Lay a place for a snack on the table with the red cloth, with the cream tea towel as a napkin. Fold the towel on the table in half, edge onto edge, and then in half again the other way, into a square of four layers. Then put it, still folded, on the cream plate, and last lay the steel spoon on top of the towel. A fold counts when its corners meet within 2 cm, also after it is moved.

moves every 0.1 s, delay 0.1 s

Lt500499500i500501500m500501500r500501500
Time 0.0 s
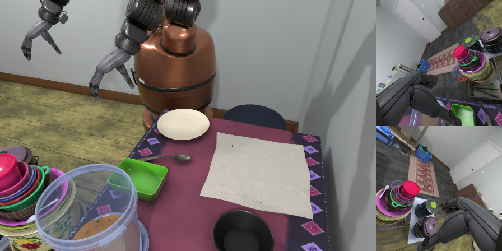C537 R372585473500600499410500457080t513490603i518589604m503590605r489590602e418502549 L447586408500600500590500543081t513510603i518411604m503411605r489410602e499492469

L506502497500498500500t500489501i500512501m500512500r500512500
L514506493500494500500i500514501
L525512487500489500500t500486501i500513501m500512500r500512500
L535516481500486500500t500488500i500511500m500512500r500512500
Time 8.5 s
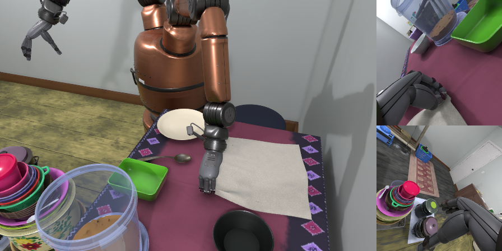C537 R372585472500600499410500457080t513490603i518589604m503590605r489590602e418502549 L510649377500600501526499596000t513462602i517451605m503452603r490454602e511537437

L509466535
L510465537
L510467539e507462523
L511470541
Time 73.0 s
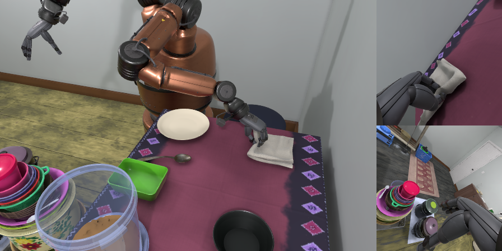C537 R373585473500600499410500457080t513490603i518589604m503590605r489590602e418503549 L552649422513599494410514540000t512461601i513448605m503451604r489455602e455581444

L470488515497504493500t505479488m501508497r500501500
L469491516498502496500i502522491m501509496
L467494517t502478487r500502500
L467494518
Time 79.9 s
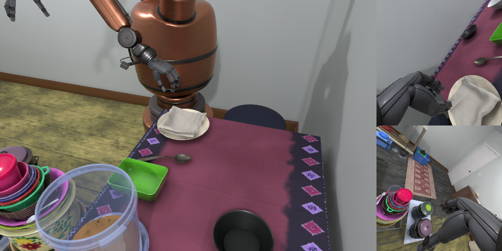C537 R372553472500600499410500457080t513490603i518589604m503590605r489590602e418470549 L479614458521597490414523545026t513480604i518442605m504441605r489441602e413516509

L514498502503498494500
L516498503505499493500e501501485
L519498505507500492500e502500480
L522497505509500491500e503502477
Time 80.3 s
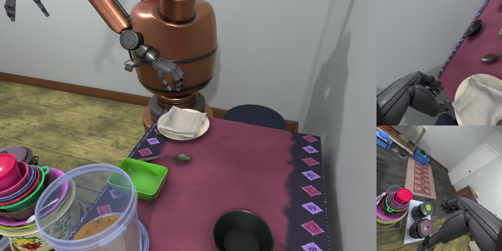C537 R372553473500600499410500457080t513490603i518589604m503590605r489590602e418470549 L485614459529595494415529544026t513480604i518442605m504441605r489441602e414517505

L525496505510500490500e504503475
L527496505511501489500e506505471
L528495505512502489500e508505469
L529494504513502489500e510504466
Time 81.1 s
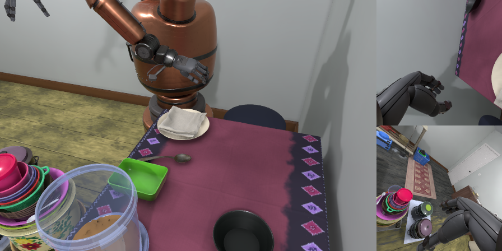C537 R372553473500600499410500457080t513490603i518589604m503590605r489590602e418470549 L510610463558578523429536560026t513480604i518442605m504441605r489441602e421521478

L528500497516508494500e526508461
L526503495515509496500e530506460
L524506495514510499500e531505463
L522510494513511502500e534506465
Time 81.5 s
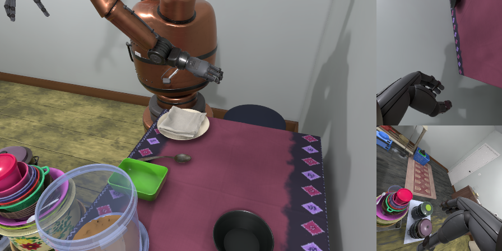C537 R372553472500600499410500457080t513490603i518589604m503590605r489590602e418470549 L522609462569565532440527575026t513480604i518442605m504441605r489441602e431523461

R500499501 L520513494512512504500e538506466
L516517493510512507500e542504467
L513519494509511510500e541503472
L510520494507511512500e543504476
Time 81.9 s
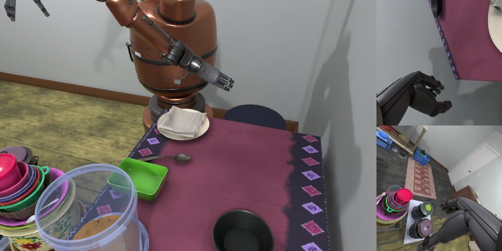C537 R372553473500600499410500457080t513490603i518589604m503590605r489590602e418470549 L531615459571563532453509588026t513480604i518442605m504441605r489441602e448526446

L506521496505511514500e545503478
L502520496503510516500e545500481
L499518497501509517500e547499484
L496517497499508518500e547501488
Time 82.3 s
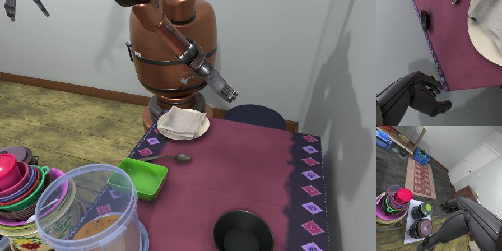C537 R372552473500600499410500457080t513490603i518589604m503590605r489590602e418470549 L534624457562573527467494594026t513480604i518442605m504441605r489441602e466527436

L494515497498507518500e544500491
Re500500499 L492511497497506518500e542498494
L491508497496505518500e541498497
L490505497495504518500e538498499
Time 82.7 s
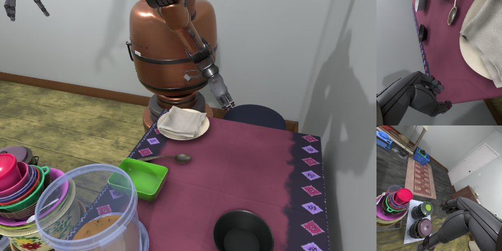C537 R372553473500600499410500457080t513490603i518589604m503590605r489590602e418470549 L531631455544588519479489597026t513480604i518442605m504441605r489441602e485526432

L490501497494503517500e533497500
L490499497494503515500e531496501
L490498498495503514500e530497503
L492496498495502513500e524497503
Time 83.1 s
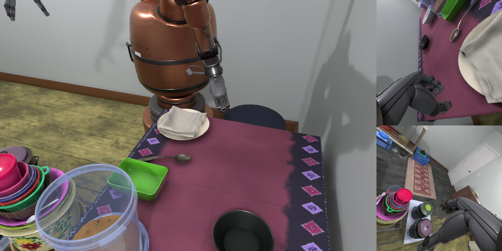C537 R372552473500600499410500457080t513490603i518589604m503590605r489590602e418470549 L526632454522597510487493599026t513480604i518442605m504441605r489441602e500525432

L493495497495501511500e522497504
L494496498496501509500e519498504
L496495499497501507500e515498504
L497497499497501505500
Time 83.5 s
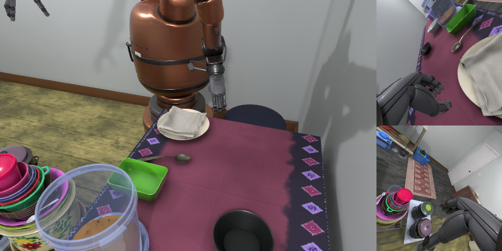C537 R372552473500600499410500457080t513490603i518589604m503590605r489590602e418470549 L522631452505600503490498599026t513480604i518442605m504441605r489441602e510524433

L497498499498500503500
hold
L500499500500500501500
hold
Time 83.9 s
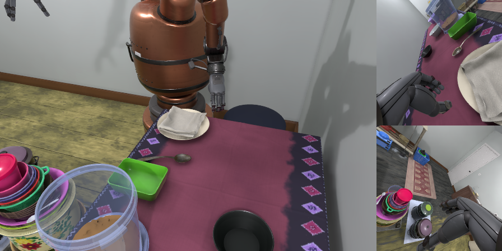C537 R372553473500600499410500457080t513490603i518589604m503590605r489590602e418470549 L521630452500600500491500600026t513480604i518442605m504441605r489441602e512524434

hold
hold
L492502495498505500500t500497500i500501500r500502500
L482505490497512500500t501487497i500507499m500503499
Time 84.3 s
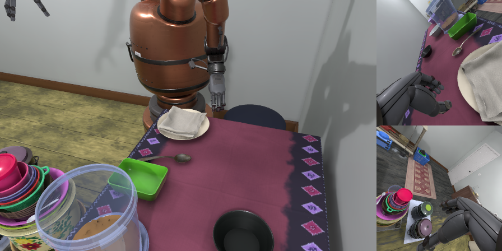C537 R372553473500600499410500457080t513490603i518589604m503590605r489590602e418470549 L521630452500600500491500600026t513480604i518442605m504441605r489441602e512523434

L473507485495517500500t500495499i500502500m500501500
L468509482494521501500t501484495i500509498m500505499
L468509481493522501500t500501500i500500501m500500501
L470509483494520501500t499507502i500497501m500500501
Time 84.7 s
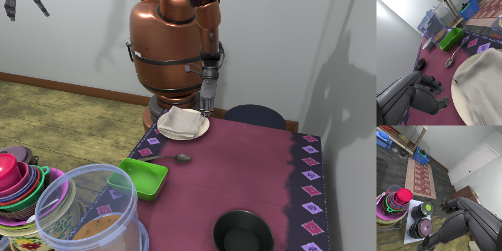C537 R372553473500600499410500457080t513490603i518589604m503590605r489590602e418470549 L510633446498600493514507599014t513471603i518446604m504443605r489443602e506527432

L477507486496515501500t499511503i500495501m500499501
L485504491497510501500
L493501496498505500500
hold
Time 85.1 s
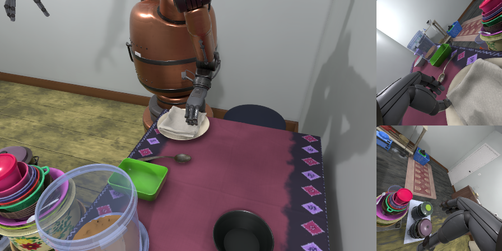C537 R372553473500600499410500457080t513490603i518589604m503590605r489590602e418470549 L500636439495599487537514592021t512477604i518444605m504443605r489443602e499529432

L500500500
hold
L499499499t500502500i500498500m500498500r500498500
L494498492501497500500
L488496483503493500500
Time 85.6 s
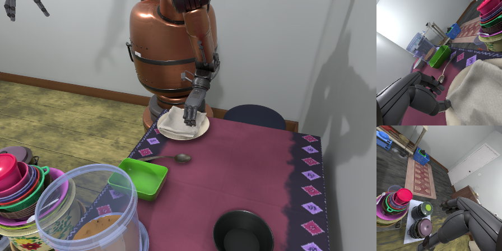C537 R372553473500600499410500457080t513490603i518589604m503590605r489590602e418470549 L499636439495599487538514591022t512478604i518443605m504443605r489443602e499529432

L481495473504489499500
L476495466505487499500
L473499463505487499500
L473504462504487499500
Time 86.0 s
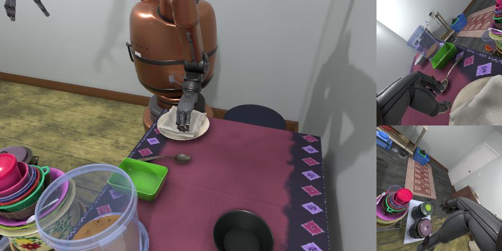C537 R372553473500600499410500457080t513490603i518589604m503590605r489590602e418470549 L492634428497600492524509597026t512480604i518442605m503441605r489441602e492520432

L475508464504489499500
L478510468503491499500
L482509476502493499500
L488507483502495500500
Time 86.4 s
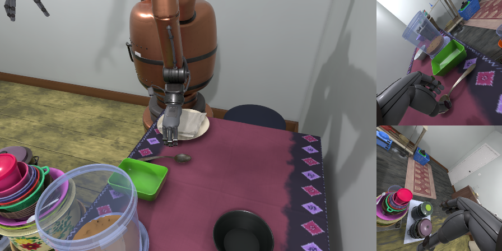C537 R372553473500600499410500457080t513490603i518589604m503590605r489590602e418470549 L481638413499600497508503600026t512480604i518442605m503441605r489441602e483517433

L494503491501498500500
hold
hold
hold
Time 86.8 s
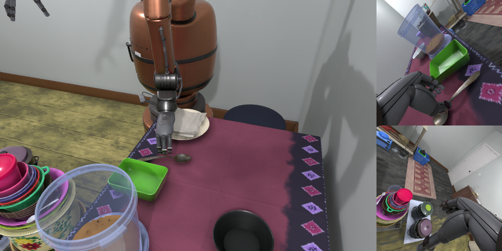C537 R372553473500600499410500457080t513490603i518589604m503590605r489590602e418470549 L477639408499600499503501600026t512480604i518442605m503441605r489441602e480518433

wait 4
L501500500
hold
hold
hold
L500507501500499500500
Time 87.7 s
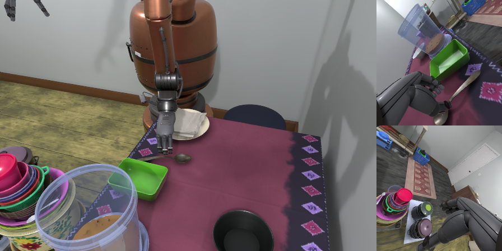C537 R372553473500600499410500457080t513490603i518589604m503590605r489590602e418470549 L477640408500600499504501600026t512480604i518442605m503441605r489441602e480518433

L500515501500498500500
L500517500
L501515500
L501513500
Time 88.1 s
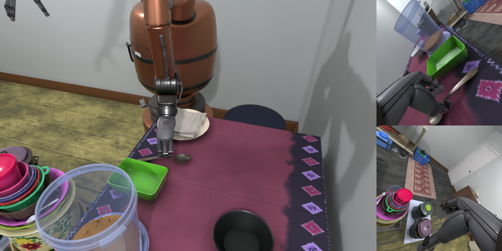C537 R372553473500600499410500457080t513490603i518589604m503590605r489590602e418470549 L477645408500600499502501600026t512480604i518442605m503441605r489441602e479523433

L500511500
L499507501
hold
L500499500
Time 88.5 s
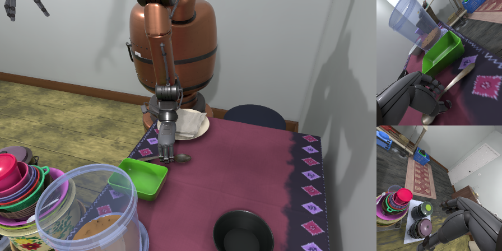C537 R372553473500600499410500457080t513490603i518589604m503590605r489590602e418470549 L478649408500600499502501600026t512480604i518442605m503441605r489441602e479528433

Lt500495500i500504500m500505500r500505500
hold
Li500504500m500505500r500505500
Lt500496500i500504500m500505500r500505500
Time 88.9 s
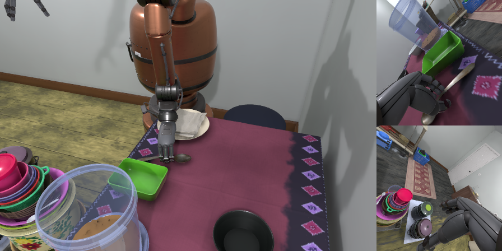C537 R372553473500600499410500457080t513490603i518589604m503590605r489590602e418470549 L478649408500600499502501600020t512477604i518444605m503445605r489444602e479528433

Lt500497500i500504500m500505500r500505500
Lt500497500i500504500m500505500r500505500
Lt500496500i500505500m500506500r500505500
Lt500496500i500505500m500506500r500505500
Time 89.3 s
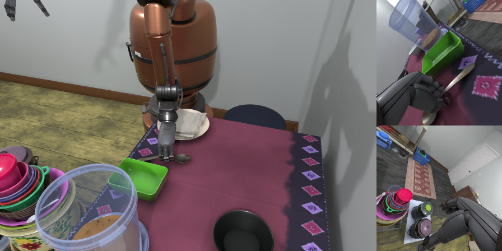C537 R372553473500600499410500457080t513490603i518589604m503590605r489590602e418470549 L478649408500600499502501600011t512473604i518449605m504450606r489450602e479528433

Lt500496500i500505500m500506500r500505500
Lt500496500i500505500r500505500
Lt500501500i500505500m500503499
Lt500496499i500502499r500505500
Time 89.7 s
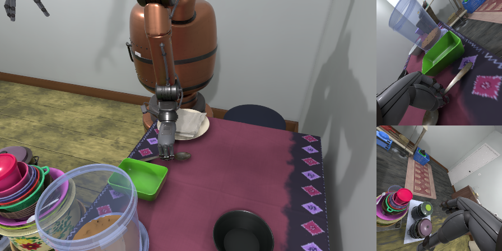C537 R372553473500600499410500457080t513490603i518589604m503590605r489590602e418470549 L478649408500600499502501600002t513470605i518454606m503456606r489455603e479528433

Lt501488495i499506497m500503498
Lt502479491i499508495m500504497r501503499
Li499509495m500505497r501504498
Lt502486494i500508496r501504498
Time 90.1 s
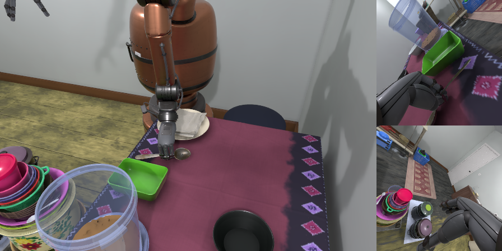C537 R372553473500600499410500457080t513490603i518589604m503590605r489590602e418470549 L478649408500600499502501600000t513464603i517457604m503459604r489459603e479528433

Lr500502499
hold
hold
L500493500500500499500
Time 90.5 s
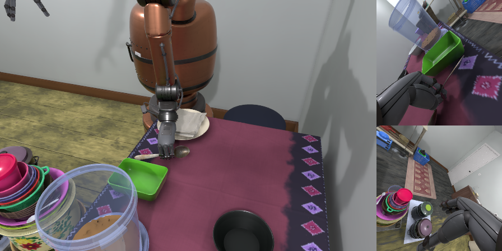C537 R372553473500600499410500457080t513490603i518589604m503590605r489590602e418470549 L478649408500600499502501600000t513462602i518456604m503460604r490462601e479528433

L500485500r500501500
L502477505
L504473511
L504476514
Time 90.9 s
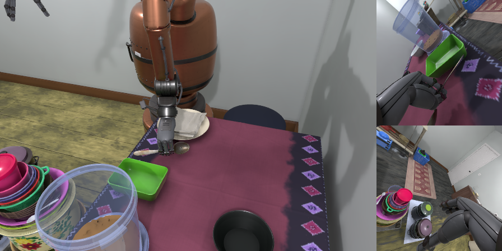C537 R372553473500600499410500457080t513490603i518589604m503590605r489590602e418470549 L478644409500600499502501600000t513461602i519456604m503460604r490462601e479522433

L504483513
L503491508500499500500r500501500
hold
L500500501500500500500
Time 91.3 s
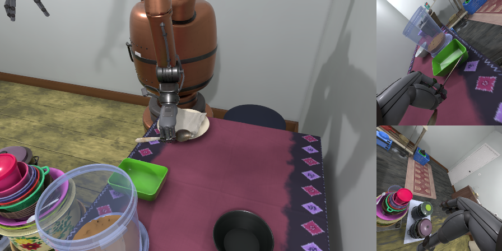C537 R372553473500600499410500457080t513490603i518589604m503590605r489590602e418470549 L480636414500600499501501600000t513461602i519456604m503460604r490462601e480515434

hold
L500500501500501500500
L501499503499503500500
L501499507498507500500
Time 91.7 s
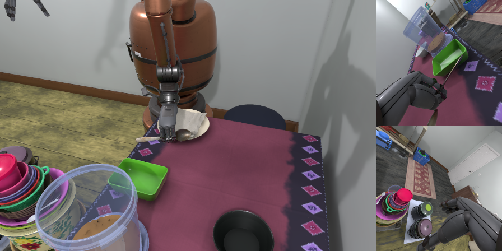C537 R372553473500600499410500457080t513490603i518589604m503590605r489590602e418470549 L479636414500600499502501600000t513461602i519456604m503460604r490463602e480515434

L502499513496512501500
L503499517494516502500
L503499520493519502500
L503499522493521502500
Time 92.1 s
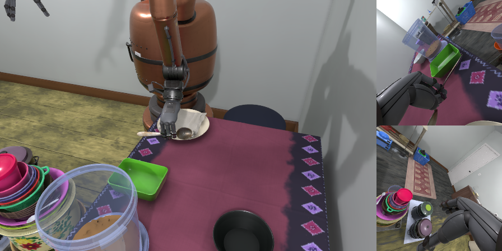C537 R372553473500600499410500457080t513490603i518589604m503590605r489590602e418470549 L480636419499600493518507598000t513461602i519456604m503460604r490463602e482517433

L503499522493522502500
L503499522493522501500
L503499522493522501500
L503499522493522502500
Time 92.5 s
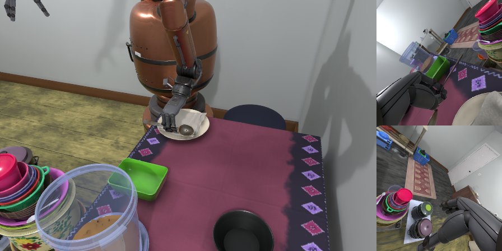C537 R372553473500600499410500457080t513490603i518589604m503590605r489590602e418470549 L481635428493598484548517586000t513461602i519456604m503460604r490463602e486524432

L504499522493522502500
L504499522493522502500
L504499522493522502500
L504500522493522501500
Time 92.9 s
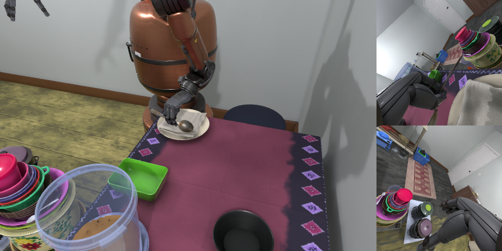C537 R372553473500600499410500457080t513490603i518589604m503590605r489590602e418470549 L483635437484596477573527563000t513461602i519456604m503460603r490463602e488532432

L506501522492521501500
L507503522493521502500
L510507522494520502500e511520503
L513510521494517501500e518518503
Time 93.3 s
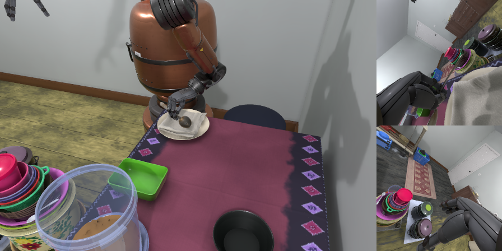C537 R372553473500600499410500457080t513490603i518589604m503590605r489590602e418470549 L485636447474593474588534533000t513461602i519456604m503460603r490463602e489541433

L515511518495513501500e518518504
L514511514497509500500e517514504
L508507508499505500500e512506502
Le503503501
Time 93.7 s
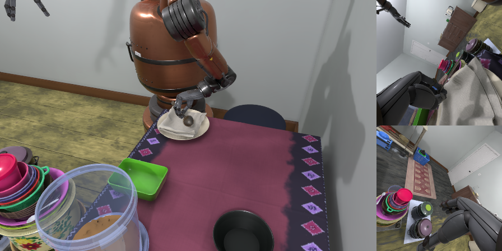C537 R372552473500600499410500457080t513490603i518589604m503590605r489590602e418470549 L490640455467591473592536511000t513461602i519456604m503460603r490463602e497548434

hold
hold
hold
hold
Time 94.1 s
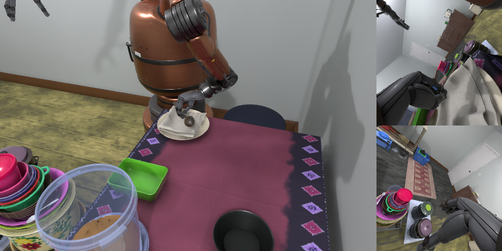C537 R372553473500600499410500457080t513490603i518589604m503590605r489590602e418470549 L491641455467591474593537510000t513461602i519456604m503460603r490463602e497549434

hold
L500499499
hold
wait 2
L502503492500499500500
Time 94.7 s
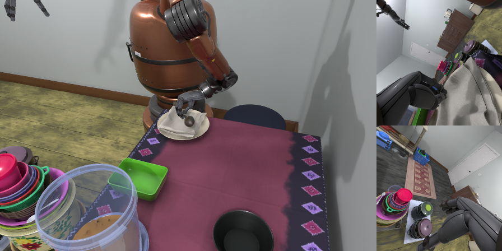C537 R372553473500600499410500457080t513490603i518589604m503590605r489590602e418470549 L491641455467591474593537510000t513461602i519456604m503460603r490463602e497549434

L504507485
L503510488
L501511495
L501507499
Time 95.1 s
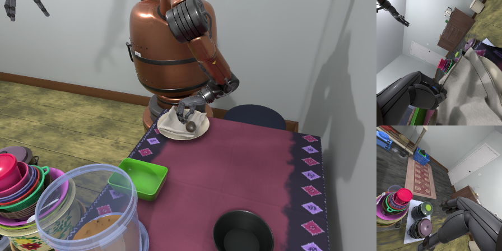C537 R372553473500600499410500457080t513490603i518589604m503590605r489590602e418470549 L492644450467591474592537510000t513461602i519456604m503460603r490463602e498549435

hold
L500500500
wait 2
L500502500
L500504500t501491496i499507497m501502499
